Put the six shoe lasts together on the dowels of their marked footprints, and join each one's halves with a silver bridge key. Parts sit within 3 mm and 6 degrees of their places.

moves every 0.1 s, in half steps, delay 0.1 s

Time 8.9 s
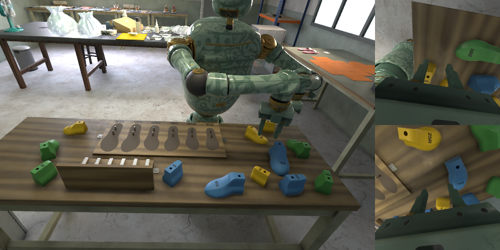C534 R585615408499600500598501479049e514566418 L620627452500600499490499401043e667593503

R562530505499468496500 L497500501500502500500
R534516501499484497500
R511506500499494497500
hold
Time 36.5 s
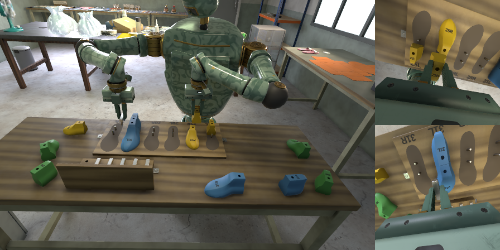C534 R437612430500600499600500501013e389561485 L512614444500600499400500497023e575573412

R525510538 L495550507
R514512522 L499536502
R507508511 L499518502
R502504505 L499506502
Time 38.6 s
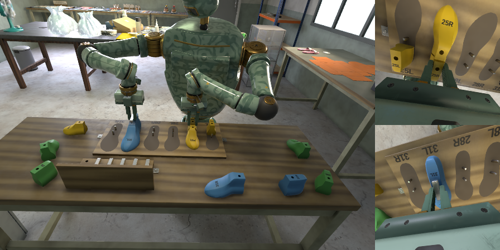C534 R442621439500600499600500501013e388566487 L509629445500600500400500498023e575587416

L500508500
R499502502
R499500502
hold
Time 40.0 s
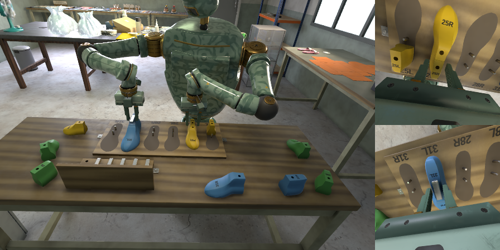C534 R442621439500600499600500501027e388566487 L509628445500600499400500499040e575586415

R508472482 L541472474500472500500e549474492
R515480469 L570488457500454500506
R522488455 L596496438500436500500
R527494440500500500503 L612500427500424500500
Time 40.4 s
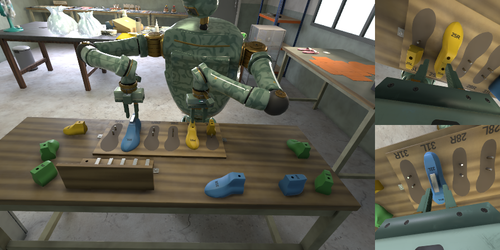C534 R444616436500600499600500500027e390564484 L517622439499600499402499479046e584580414

R532498431 L618500422500420500500e644484542
R535500423 L621500421501418498500e636484554
R536500419 L622500422501418498500e623480562
R535500419 L621500421501418498500
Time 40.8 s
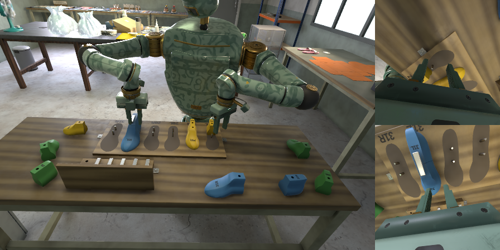C534 R450616422501600500600499501030e397564471 L541622424499600500428499430046e614576421

R537500418 L621498419498418499500
R537504418 L621498419498418499500
R537512418 L622500422500418500500
R533522423 L620500423501420498500
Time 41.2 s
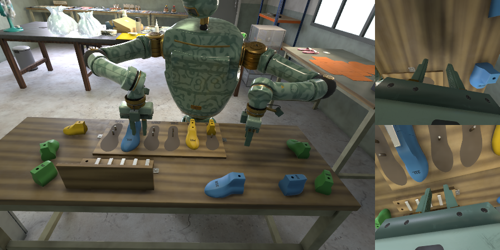C534 R458616405501600501600499500030e409563458 L566622407499600499480499402046e634571435

R531534428 L621500421499420497500
R525542439 L619498421499420497500
R521548452 L621498421498418499500
R514544467 L618498422498418499500
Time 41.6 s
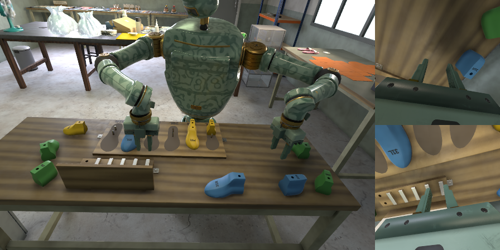C534 R465623390501600501600499500030e423566449 L591622390500600500537500407046e641568444

R508538482 L618500422498418499500
R503524491 L607502429499426497500
R501514496 L591506439499438497500
L564510455499454497500
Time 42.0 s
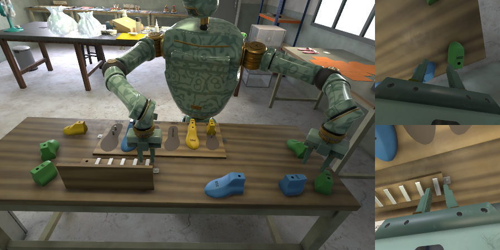C534 R467630385501600500600499500030e429570446 L616622375499600500582500443046e641567443

L537512473498474499500
L513510486498490499500
hold
L498500499
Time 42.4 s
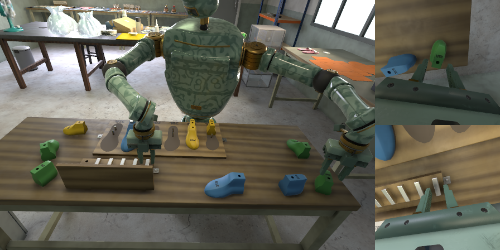C534 R467631385501600500600499500030e429571446 L626625368500600499593500463046e638569440

hold
L499500502500500500500
R499510502
R497526501
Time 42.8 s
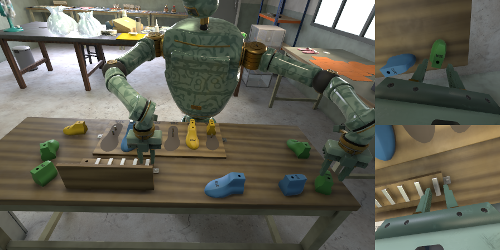C534 R467631385501600500600499500030e429571446 L626625368500600499593500463046e638569440

R497530501
R500518500
R502504501498500499470
hold
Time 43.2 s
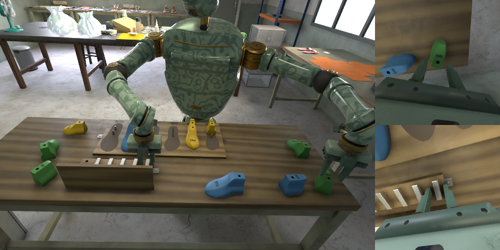C534 R467636384501600500600499500030e430573447 L626625368500600499593500463046e638569440

hold
hold
R499494502
R499488502
R500472500
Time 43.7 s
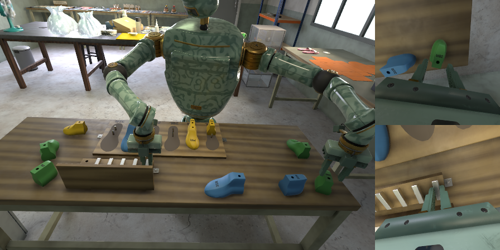C534 R467636385501600499600499500013e429573447 L626625368500600499593500463046e638569440

R500450500
R506430508
R514420520
R530430542
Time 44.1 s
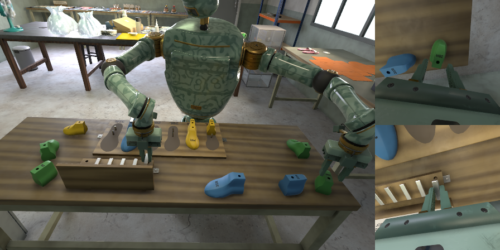C534 R467627385501600499600499500013e428568447 L626625368500600499593500463046e638569440

R551450566502500501500
R570474590
R582490605e494512504
R586498612e504522499
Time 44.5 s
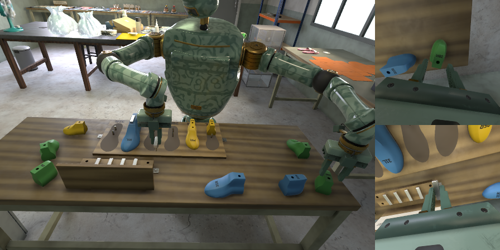C534 R477616397501600499600499500013e424563448 L626625368500600499593500463046e638569440

R589500616
R588500613
R588500611
R582502605
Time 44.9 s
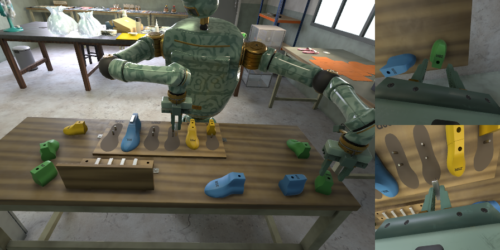C534 R494615420500600499600500500013e427566447 L626625368500600499593500463046e638569440

R569502588
R550506564
R529514538
R515514518501498498500
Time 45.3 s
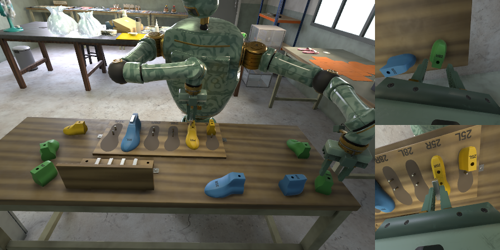C534 R508616438500600499600500500013e437569444 L626625368500600499593500463046e638569440

hold
R501500503
R499500502
hold
hold
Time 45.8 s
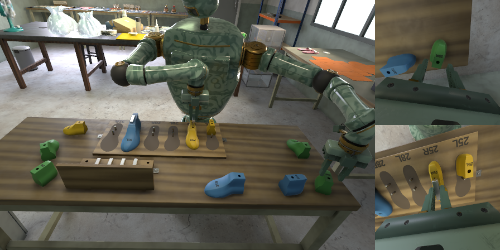C534 R510618440501600500600499501013e438571443 L626625368500600499593500463046e638569440

hold
R500504500 L500502500
R500508500 L500506500
R500510500 L499510502
R500510500 L499510502
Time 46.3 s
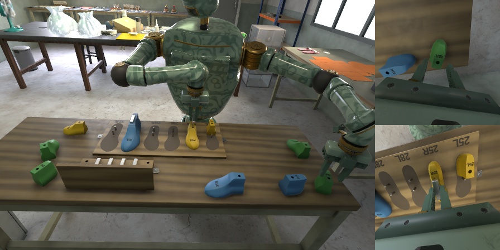C534 R510619440501600500600499501013e438572444 L626626368500600499593500463046e638569440

R499512502 L501510503
R499512502 L500510500
R499510502 L500510500
R500510500 L500510500
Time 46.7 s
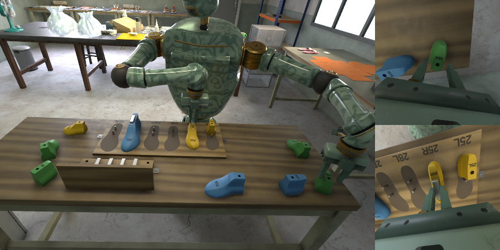C534 R510622440501600500600499501013e438573444 L626629368500600499593500463046e638570440

R500510500 L499510502
R501510503 L499510502
R501510503 L499510502
R499510502 L500508500
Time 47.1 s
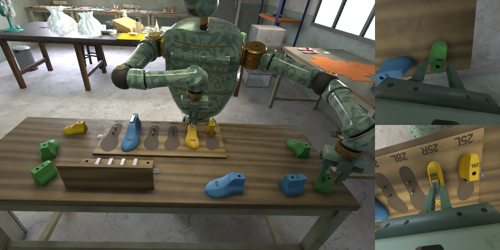C534 R510624440501600500600499501013e438575444 L626631368500600499593500463046e638570440

R500506500 L500504500
R500502500
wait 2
L499500502
R499500502500500500514 L499500502500500500460
